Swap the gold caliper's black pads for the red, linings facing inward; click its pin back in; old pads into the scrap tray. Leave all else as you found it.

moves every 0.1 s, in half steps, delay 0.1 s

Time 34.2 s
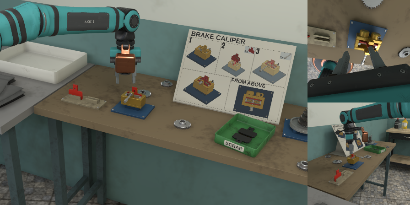C527 R479649571505599489598497518050

R416494510485368488500
R415494512488366485500
R416496514491366484500
R415498516494366481503
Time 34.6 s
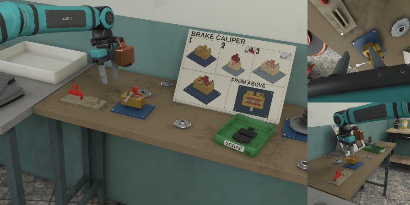C527 R465649573520597489557498582050

R412498519499368480500
R410500520502368482500
R410500520508368484500
R410504520510370484500
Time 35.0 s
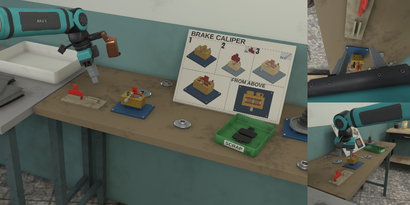C527 R451649576533594507481499598053

R412504519514376486500
R414506520514384486500
R433514516512410491500
R456526510508442495500
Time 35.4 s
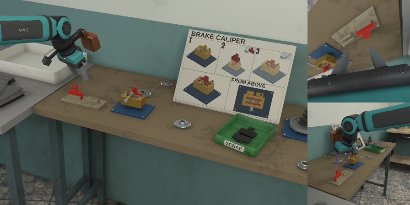C527 R436650580525590535420500560053

R480526503504470499500
R492516499
hold
hold
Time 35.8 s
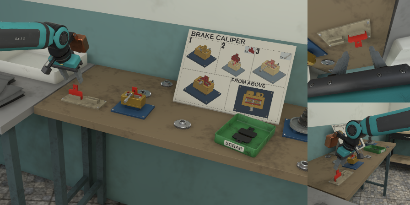C527 R430654581517588543407501536053

hold
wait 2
R502512505503500499488
R504524512503500499482
R505534515
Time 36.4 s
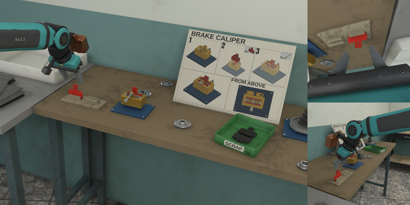C527 R430654581517588544407500536046

R503534510500500500497
R501532504
R500528500
R500520500
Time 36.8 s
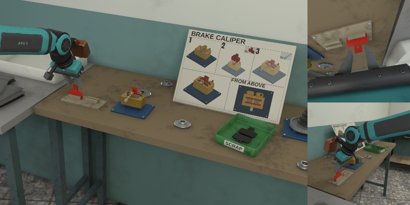C527 R431660583517588544407500536033

hold
hold
R499498497500500500468
hold
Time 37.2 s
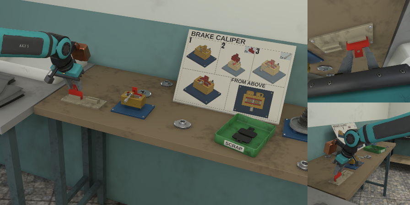C527 R431663584517588544407500536033

hold
hold
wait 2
R499472497
R501446498
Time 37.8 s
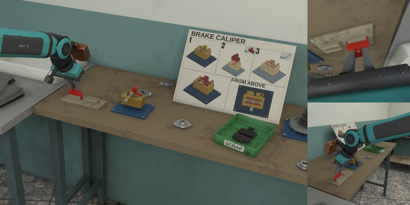C527 R431663583517588544407500536019

R506420496
R515410493
R542414485
R572426477503500499500
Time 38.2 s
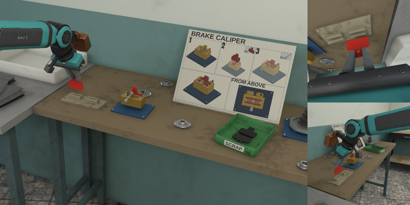C527 R432651583517588544407500536019

R599444468
R615456463
R622470461503502499500
R627482461503502497500
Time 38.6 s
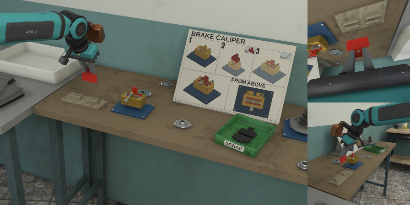C527 R449641578517588545407499536019

R628490459
R628496459503500497500
R625500460
R620502463
